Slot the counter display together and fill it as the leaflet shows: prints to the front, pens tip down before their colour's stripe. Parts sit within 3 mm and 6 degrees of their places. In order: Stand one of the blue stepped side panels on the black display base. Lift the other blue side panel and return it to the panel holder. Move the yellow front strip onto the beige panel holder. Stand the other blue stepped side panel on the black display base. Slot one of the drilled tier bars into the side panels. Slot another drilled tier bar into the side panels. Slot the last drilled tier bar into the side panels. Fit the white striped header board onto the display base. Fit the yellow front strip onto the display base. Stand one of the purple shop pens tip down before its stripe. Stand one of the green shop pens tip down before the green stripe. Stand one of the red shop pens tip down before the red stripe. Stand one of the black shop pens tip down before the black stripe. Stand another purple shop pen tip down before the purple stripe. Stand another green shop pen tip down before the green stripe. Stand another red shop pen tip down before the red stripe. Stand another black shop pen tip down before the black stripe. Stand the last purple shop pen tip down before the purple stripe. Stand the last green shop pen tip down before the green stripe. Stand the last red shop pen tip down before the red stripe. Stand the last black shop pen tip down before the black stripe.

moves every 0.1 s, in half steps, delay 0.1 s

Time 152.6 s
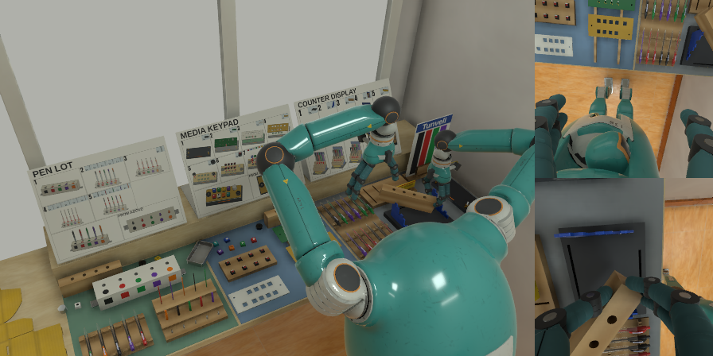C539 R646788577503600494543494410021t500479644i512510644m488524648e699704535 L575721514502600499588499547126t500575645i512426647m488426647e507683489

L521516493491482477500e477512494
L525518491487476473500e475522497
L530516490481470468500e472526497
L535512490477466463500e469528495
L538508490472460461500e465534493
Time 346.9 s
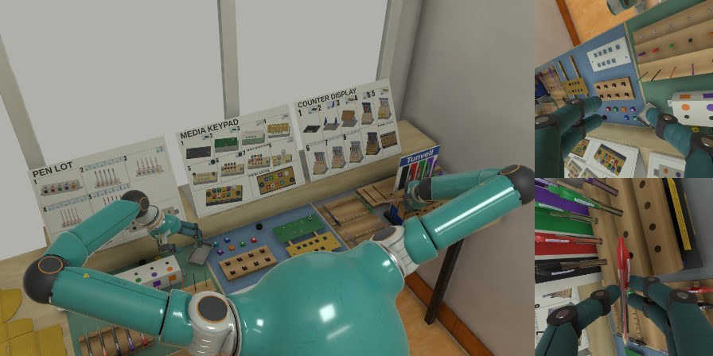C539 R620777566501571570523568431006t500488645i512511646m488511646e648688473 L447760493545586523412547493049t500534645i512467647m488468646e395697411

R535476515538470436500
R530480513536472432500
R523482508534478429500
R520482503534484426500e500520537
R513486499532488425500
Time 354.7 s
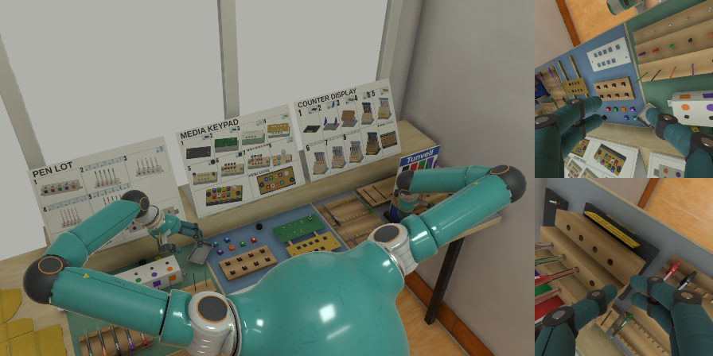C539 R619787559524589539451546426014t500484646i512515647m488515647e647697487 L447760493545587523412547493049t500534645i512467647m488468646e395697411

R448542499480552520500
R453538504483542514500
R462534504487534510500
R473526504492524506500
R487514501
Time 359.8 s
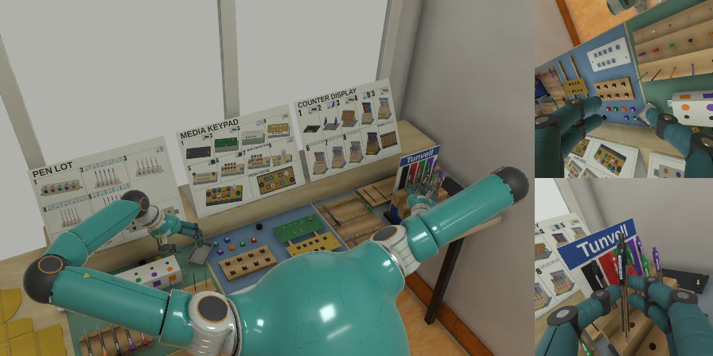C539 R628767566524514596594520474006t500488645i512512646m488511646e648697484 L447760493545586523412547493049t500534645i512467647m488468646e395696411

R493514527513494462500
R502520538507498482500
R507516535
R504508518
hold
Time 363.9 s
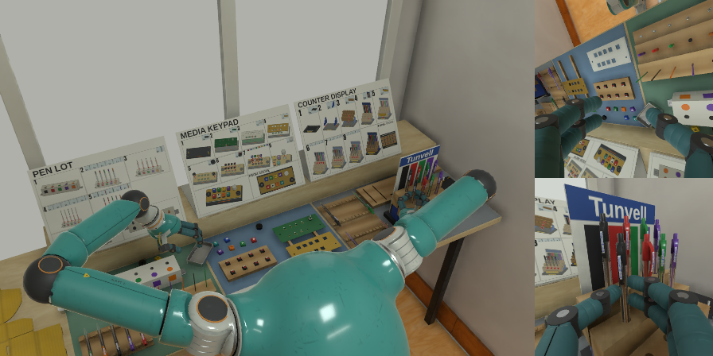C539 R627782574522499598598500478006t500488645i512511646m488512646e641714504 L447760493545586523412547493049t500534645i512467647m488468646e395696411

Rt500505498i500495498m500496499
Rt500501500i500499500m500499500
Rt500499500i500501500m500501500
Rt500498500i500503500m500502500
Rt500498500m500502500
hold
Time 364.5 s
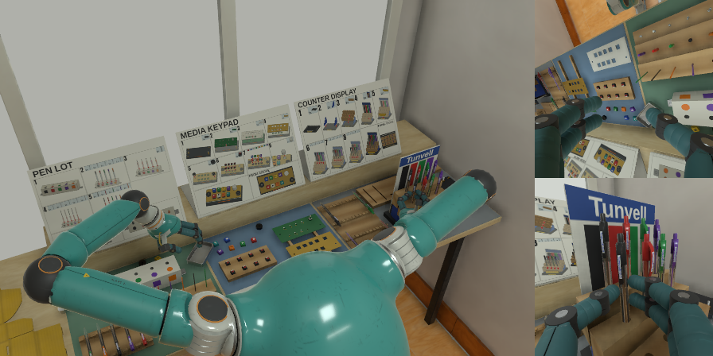C539 R627782574522499598598500478009t500486646i512513647m488513647e641714504 L447760493545586523412547493049t500534645i512467647m488468646e395696411

Rt500499500
Rt500499500i500501500m500501500
R497500492t500499500
R494500472t500499500
R493500456500500503500
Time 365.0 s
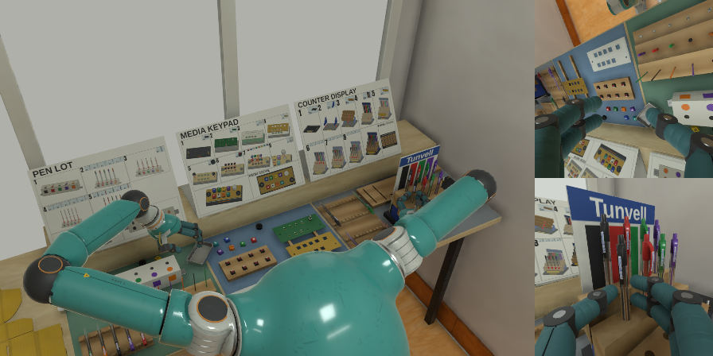C539 R627782573522499598598500478013t500485646i512515647m488515647e641714504 L447760493545586523412547493049t500534645i512467647m488468646e395696411

R496500453496500513500
R500500463490500530500
R508498480482502550500
R513498493476506564500
R513498496473510569500
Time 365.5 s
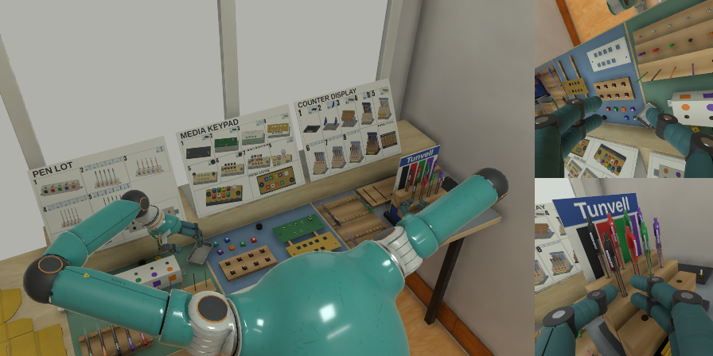C539 R627782563521515597594525476014t500484646i512515647m488515647e645708497 L447760493545586523412547493049t500534645i512467647m488468646e395696411

R508500497472514571500e517444429
R500500497472520568500
R493504496469524565500
R489504494469528562500
R480506492468532561500
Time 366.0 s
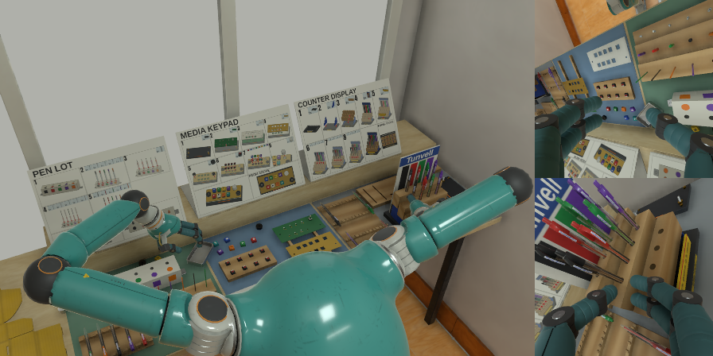C539 R627784562515552584555566449014t500484646i512515647m488515647e649694481 L447760493545586523412547493049t500534645i512467647m488468646e395697411

R472508492468536558500
R465508490468540555500
R458512489466544551500e499502510
R450514485465548547500
R442518482462550544500
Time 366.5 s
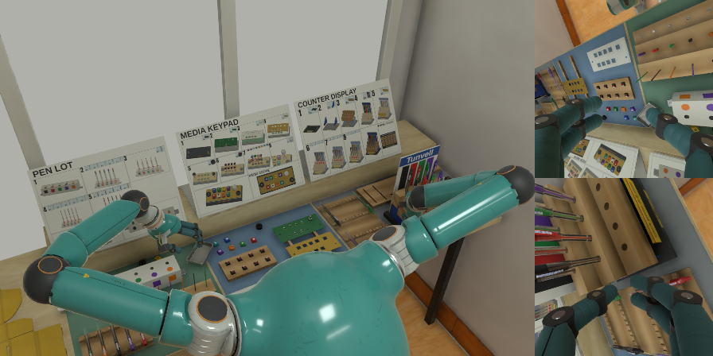C539 R617786559507581559494559420014t500484646i512515647m488515647e648691478 L447760493545586523412547493049t500534645i512467647m488468646e395697411

R438522481461552540500
R429524478461554534500
R421524475459556530500
R416528474459558524500
R416528474461556520500
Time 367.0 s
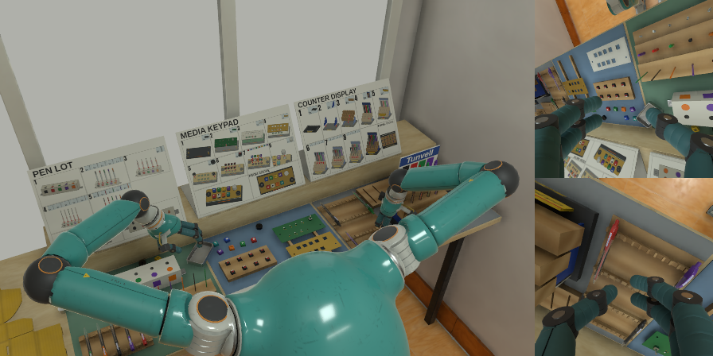C539 R597793552497597523438517423014t500484646i512515647m488515647e645697490 L447760493545587523412547493049t500534645i512467647m488468646e395697411

R425526476466548514500
R436522479472538509500
R449518483477530506500
R463514489484522504500
R483508494492512503500
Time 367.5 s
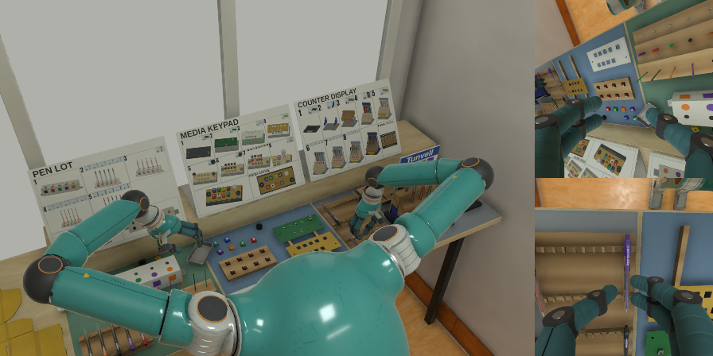C539 R579799545491600497413491452014t500484646i512515647m488515647e638706506 L447760493545587523412547493049t500534645i512467647m488468646e395697411

hold
hold
R500520500
R500538500
R500544500
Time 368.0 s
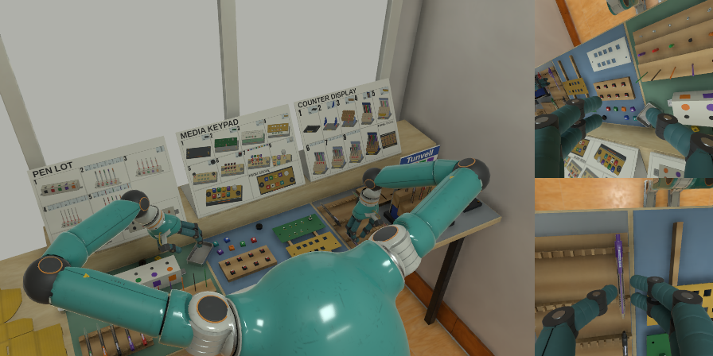C539 R578803545490599495411489455014t500484646i512515647m488515647e637708508 L447760493545586523412547493049t500534645i512467647m488468646e395697411

R500540503e487508516
R503534500e492508511
R500524500
R500516497
hold
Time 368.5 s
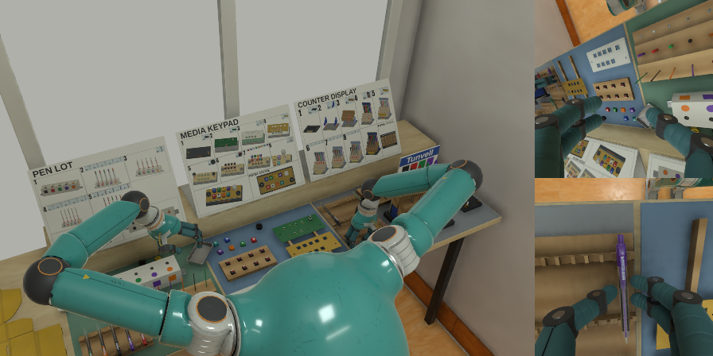C539 R578812545490599495411489455014t500484646i512515647m488515647e634712511 L446760493545586523412547493049t500534645i512467647m488468646e394698411

hold
hold
Rt500505500i500496500m500495500
Ri500495500
Rt500505500i500495500m500494500
Rt500501500i500495500m500499500
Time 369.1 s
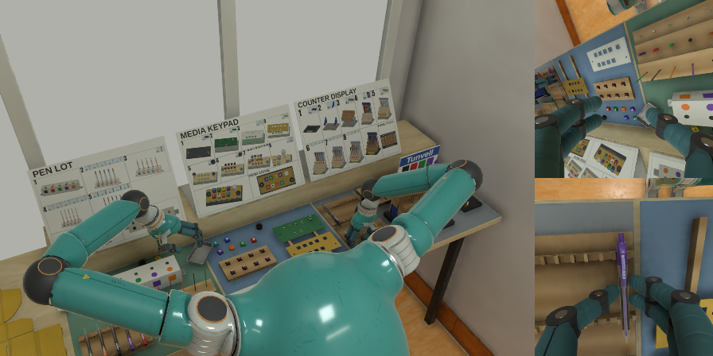C539 R578812545490599495411489455008t500487646i512513647m488512647e634712511 L447760493545586523412547493049t500534645i512467647m488468646e394697411

Rt500504498i500497499m500497498
Rt500508496i500495497m500494497
R501498501t500512495i500493497m500492497
R501482501t500511495i500493497
R504462501501498499500t500510496m500492497
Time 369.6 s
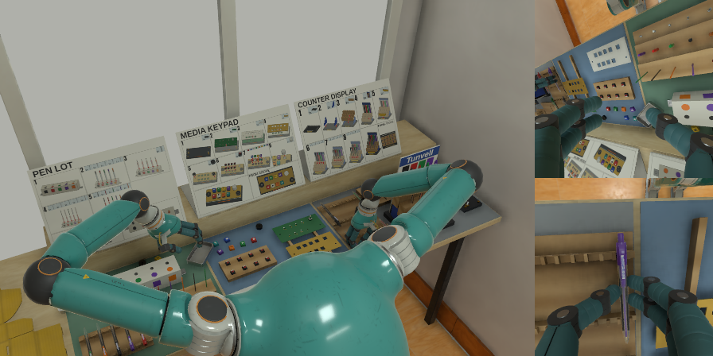C539 R578812545490599495411489455006t500488645i512511647m488511647e634712511 L447760493545586523412547493049t500534645i512467647m488468646e394697411

R523450506511486497500
R547442510521474496500
R572440515530458490500
R591440522537444486500
R596446525539440480500
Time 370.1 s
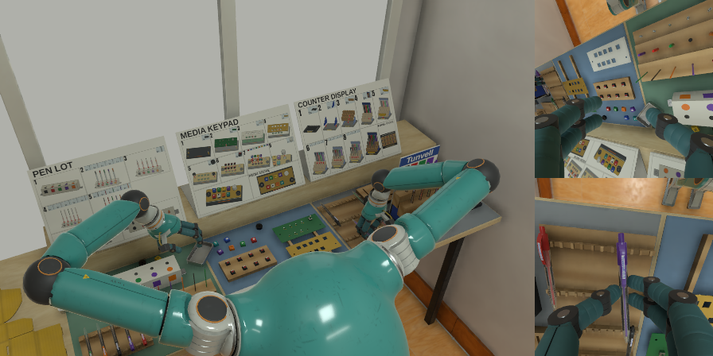C539 R588798548494599509422501438005t500489645i512511647m488511647e641703500 L447760493545586523412547493049t500534645i512467647m488468646e394697411

R595454524542440474500
R586462524542440469500
R581466524539442463500
R575470524538444459500e510476450
R572474524537448455500e510484459
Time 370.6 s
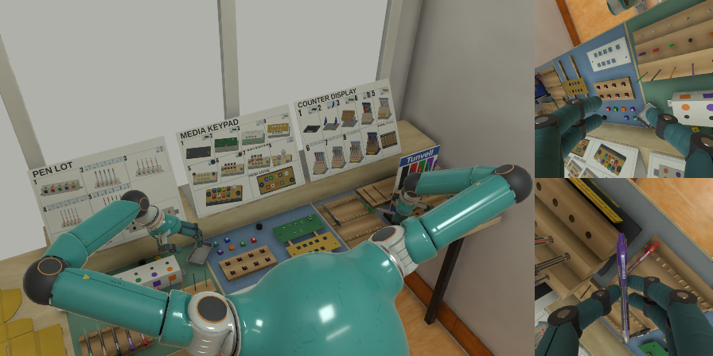C539 R613785555504588547473546415005t500489645i512511647m488511647e648691478 L447760493545586523412547493049t500534645i512467647m488468646e394697411

R567478521535452450500e507494467
R561486518532456448500e508508472
R557480520534458443500e513516476
R557482520535462439500e513520484
R554484517532466436500e508520500
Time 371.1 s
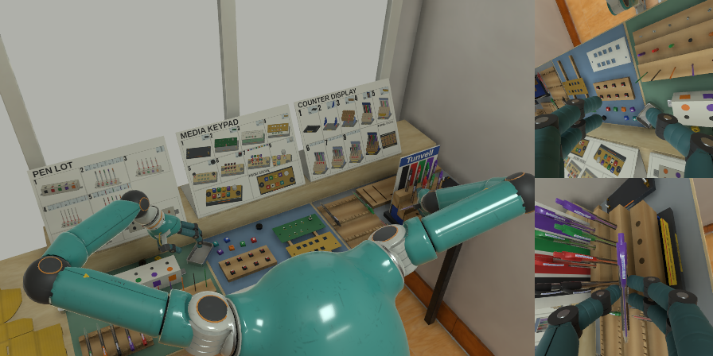C539 R632779562513564576538568437005t500489645i512511647m488511647e650691469 L446760493545586523412547493049t500534645i512467647m488468646e395697411

R550488515531470432500e504518516
R547486515531474429500e500516531
R540488514529480428500e492516554
R537488514529486428500e483518576
R534492517528490429500e481528582
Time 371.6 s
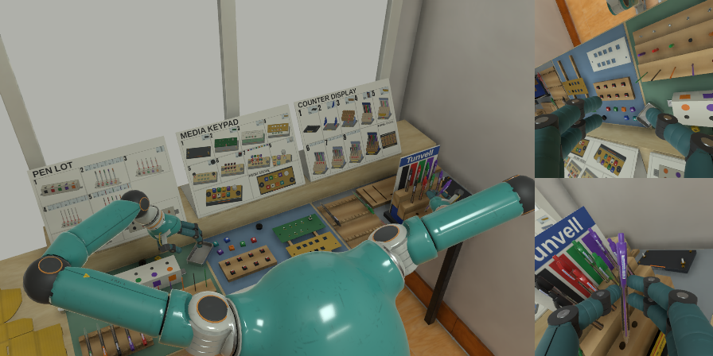C539 R646775567520527594587539470005t500489645i512511647m488511647e651695475 L447760493545586523412547493049t500534645i512467647m488468646e395697411

R531500525522494443500e482538575
R527508535514500460500
R521514541507502479500
R513518544
R507510530
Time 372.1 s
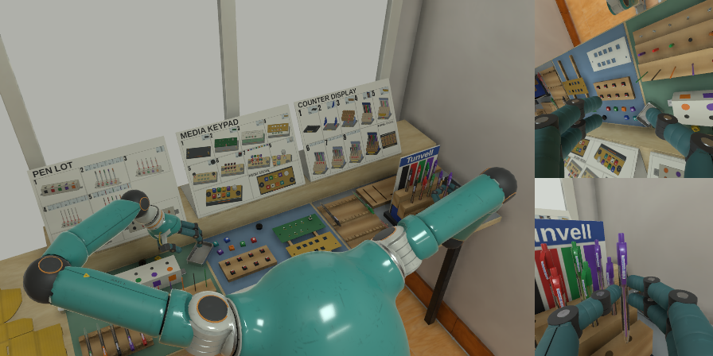C539 R654775575522501598598500478005t500489645i512511647m488511647e646704493 L447760493545587523412547493049t500534645i512467647m488468646e395696411

hold
hold
hold
hold
R500504500503500500500
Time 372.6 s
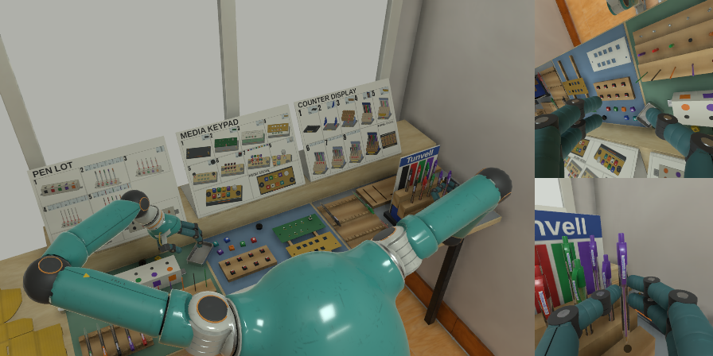C539 R655776578522500597597500478005t500489645i512511647m488511647e646706495 L447760493545586523412547493049t500534645i512467647m488468646e395697411

R501510499
R501512496503500500500
R501510496
R501512499
R500512500
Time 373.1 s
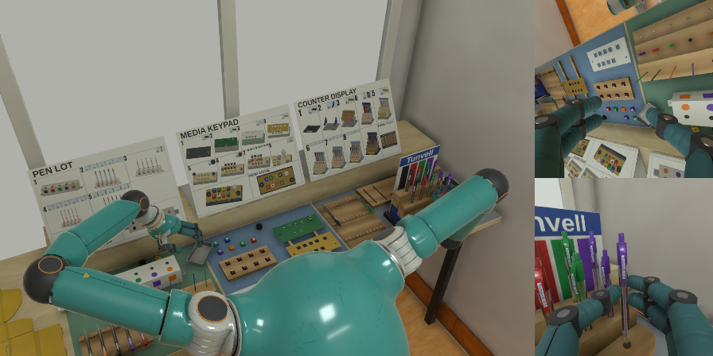C539 R655779578522498597597500478005t500489645i512511647m488511647e645708497 L447760493545586523412547493049t500534645i512467647m488468646e395697411

R500512500
R501510501
R500510503
R500512503
R500512503
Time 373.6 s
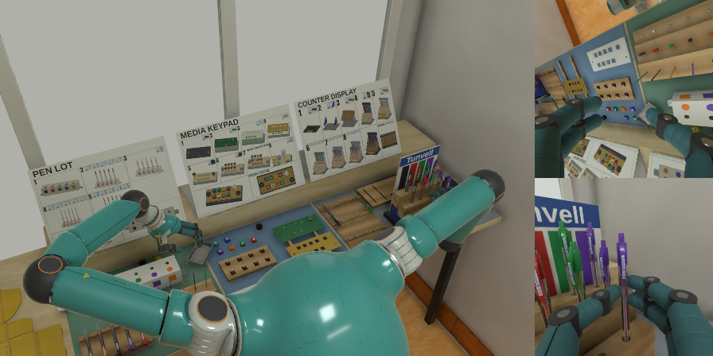C539 R655782578522498597597500478005t500489645i512511647m488511647e644711499 L447760493545586523412547493049t500534645i512467647m488468646e395697411

R501510504
R501510504
R499510499
R499506493
R497502492
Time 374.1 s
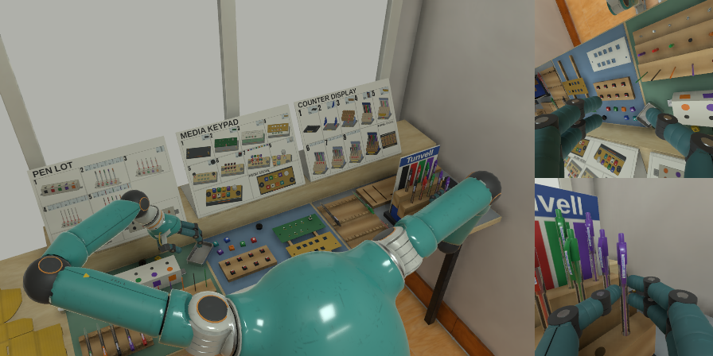C539 R655785578522498597597500478005t500489645i512511647m488511647e643713501 L447760493545586523412547493049t500534645i512467647m488468646e395697411

R497500492
R500500500
R503502508
R503502511
R500502503
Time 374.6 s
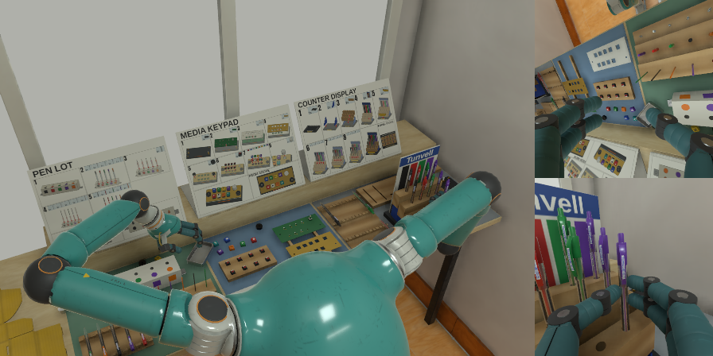C539 R655785578522498597597500478005t500489645i512511647m488511647e643714501 L447760493545586523412547493049t500534645i512467647m488468646e395697411

R497504494
R497504489
hold
R500504503
R503504508
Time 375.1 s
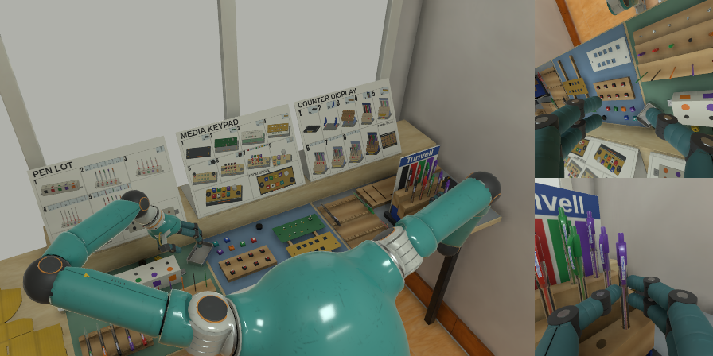C539 R655785577522498597597500478005t500489645i512511646m488511647e643714501 L446760493545586523412547493049t500534645i512467647m488468646e395697411

R504504510
R501506504
R497508497t500509496i500492496
R497508494
R500510497
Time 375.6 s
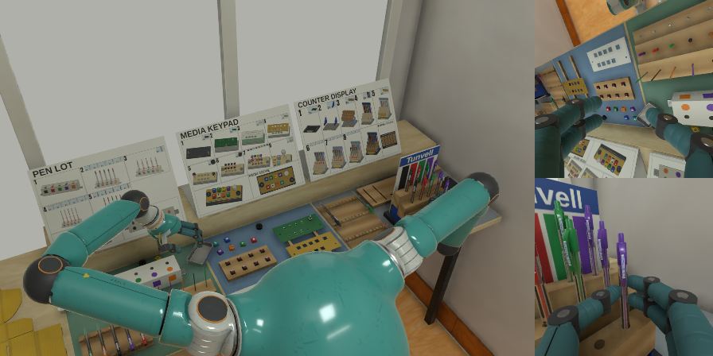C539 R655787578522498597597500478005t500488645i512511646m488511647e643715502 L447760493545586523412547493049t500534645i512467647m488468646e395697411

R500510500
R500506500
hold
hold
Rt500507497i500494498m500494498
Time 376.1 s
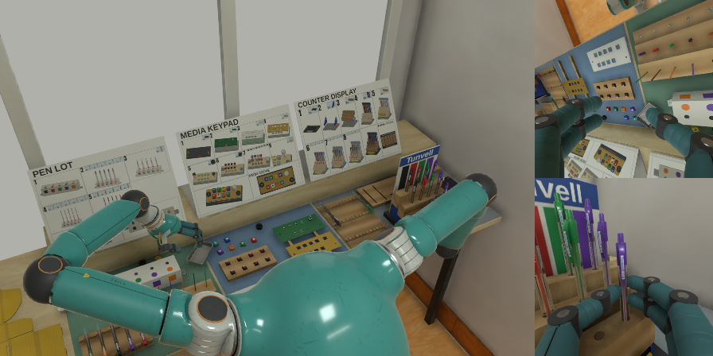C539 R655789578522498597597500478005t500488645i512511646m488511647e642717503 L447760493545586523412547493049t500534645i512467647m488468646e395697411

Rt500502499i500498499m500498499
Rt500499500i500501500m500501500
Rt500498500i500502500m500502500
Rt500497500i500503500m500503500
hold
Ri500501500m500502500
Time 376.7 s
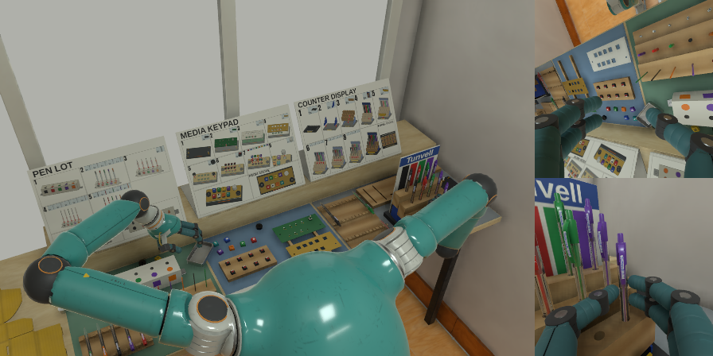C539 R655789578522498597597500478010t500486646i512513646m488513647e642717503 L447760493545586523412547493049t500534645i512467647m488468646e395697411

hold
R499500496i500501500
R494500477
R488500458
R480498452499500507500
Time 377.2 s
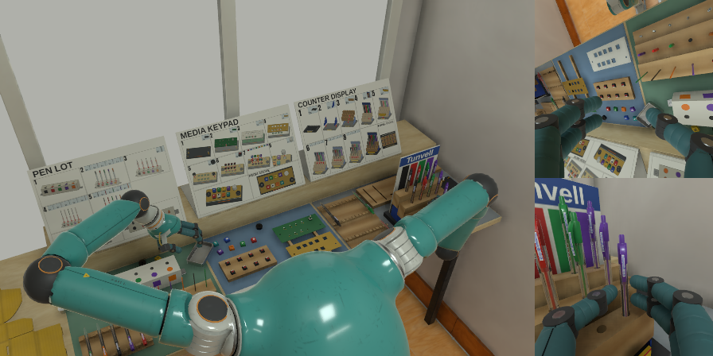C539 R654789574523498597597500477014t500484646i512515646m488515647e643717503 L447760493545586523412547493049t500534645i512467647m488468646e395697411

R471494455494502520500
R456486465486506542500
R442480476479510564500
R435478486478516571500
R433478490476522572500
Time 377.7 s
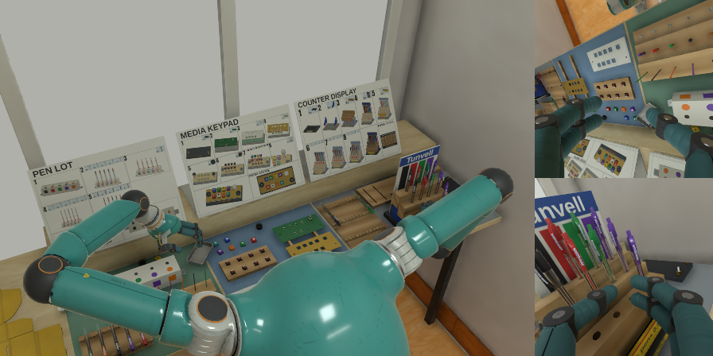C539 R644786565525515596592527472014t500484646i512515646m488515647e646706494 L447760493545586523412547493049t500534645i512467647m488468646e395697411

R431478496475526571500
R431480502478530568500
R434484510478536565500
R435486517476542564500
R434490524476546561500
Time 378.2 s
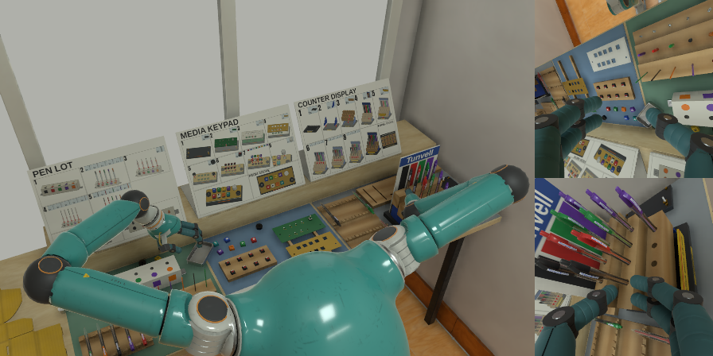C539 R624781565526556579540568438014t500484646i512515646m488515647e648695483 L447760493545586523412547493049t500534645i512467647m488468646e395697411

R434494533475550557500
R435500540475554551500
R438504546475558548500
R441512554473560544500
R445520561473562538500e440530589
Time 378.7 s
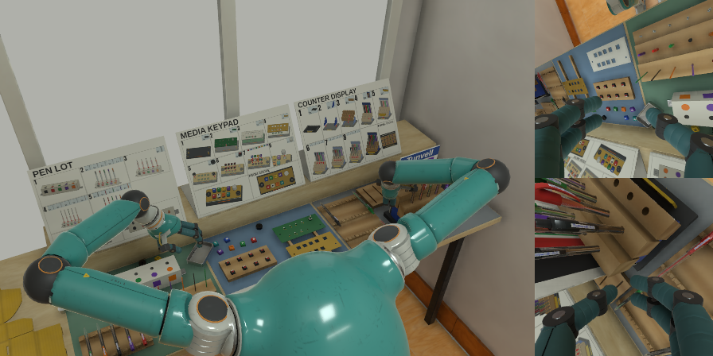C539 R606781575522584549470554421014t500484646i512515646m488515647e643700496 L447760493545587523412547493049t500534645i512467647m488468646e395697411

R449534568475562531500e426534592
R454542575476560527500e417538590
R465552569479554521500
R476554561483546514500
R488548547489534509500
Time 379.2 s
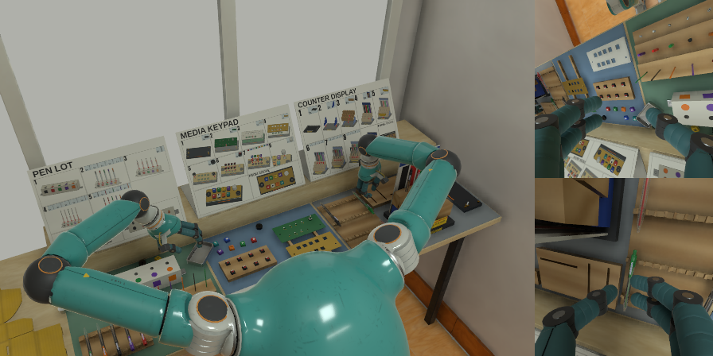C539 R593792593516597516421522443014t500484646i512515646m488515647e623710521 L446760493545587523412547493049t500534645i512467647m488468646e395697411

R493540535492524506500
R497526523494514503500
hold
hold
hold
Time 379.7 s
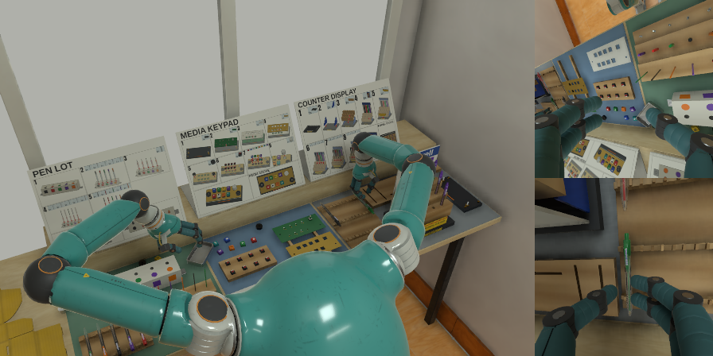C539 R591800599514599507412515456014t500484646i512515646m488515647e610720529 L447760493545587523412547493049t500534645i512467647m488468646e395697411

R501518499
R500538500
R499544501
R500540503
R500534500
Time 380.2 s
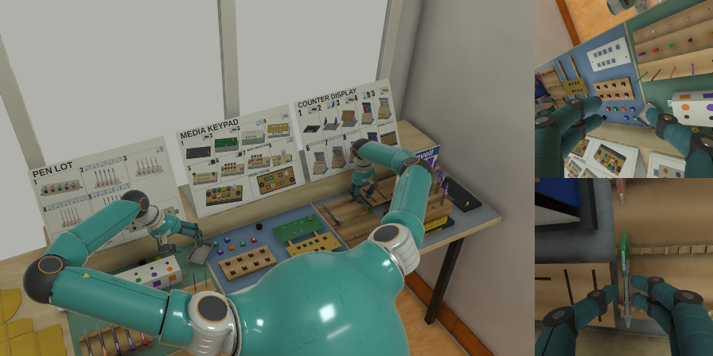C539 R591807599514599507412516456014t500484646i512515646m488515647e609723529 L447760493545586523412547493049t500534645i512467647m488468646e395697411

R500526500
R500514500
hold
hold
hold
Rt500505500i500496500m500495500
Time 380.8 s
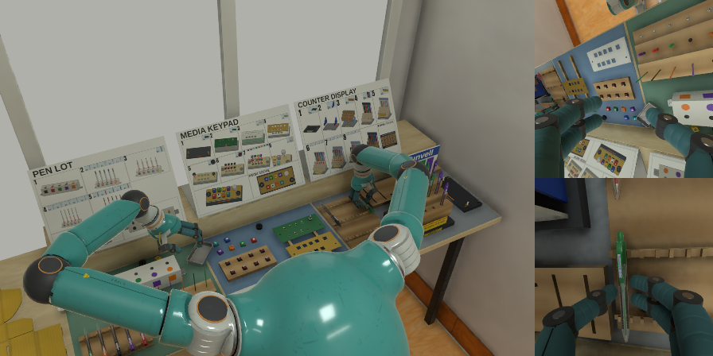C539 R591812599514599507412516456014t500484646i512515646m488515647e607727530 L447760493545586523412547493049t500534645i512467647m488468646e395697411

hold
Rt500505500i500496500m500495500
Rt500501500i500496501m500499500
Rt500503499i500499500m500497499
Rt500507497i500496498m500494498
Rt500511495i500494496m500492496
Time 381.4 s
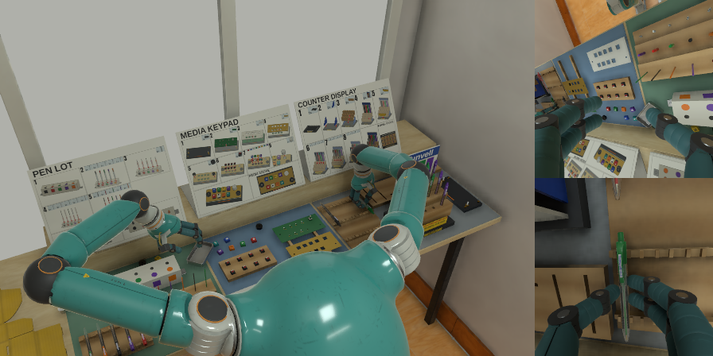C539 R591812599514599507412516456008t500487646i512512647m488512647e607727530 L446760493545586523412547493049t500534645i512467647m488468646e395697411

Rm500492496
R500490500t500511495i500493497m500491496
R500474500t500510496m500491497
R500454494501498499500
R503442486504494499500e531452486
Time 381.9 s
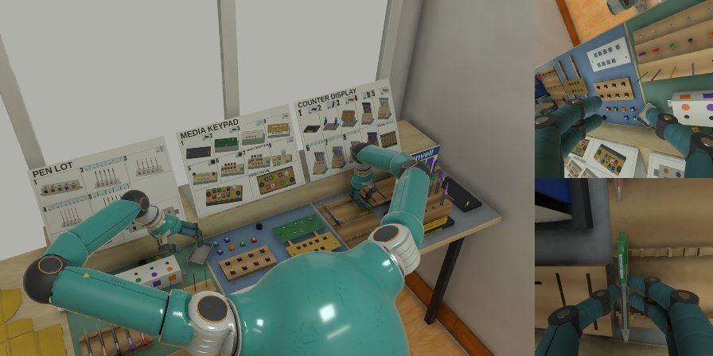C539 R591810599514599507412516456005t500489645i512512646m488511646e608725529 L447760493545586523412547493049t500534645i512467647m488468646e395697411

R504426473506486497500
R507406456508478494500
R512398445511470491500
R521394442514462489500
R534400443515454484500
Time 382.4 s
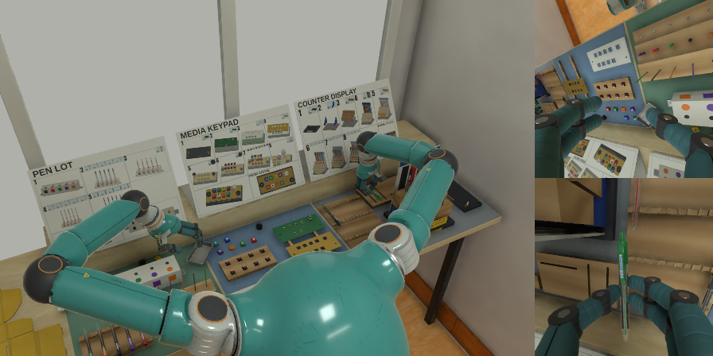C539 R593787590517597518421524443005t500489645i512512646m488511647e623709520 L447760493545586523412547493049t500534645i512467647m488468646e395696411

R545406443518448479500
R555418445521444473500
R563432450524440467500
R565450457522440460500
R563466464521442456500e543486399
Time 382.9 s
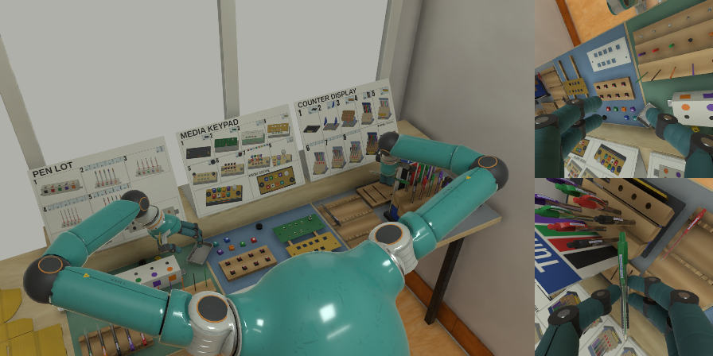C539 R606762576522585547466552421005t500489645i512512646m488511647e644698494 L447760493545586523412547493049t500534645i512467647m488468646e395696411

R562480469521446453500e533490404
R561492473522450449500
R559502477522454446500
R555508481521458445500
R552518484521462442500e504496459
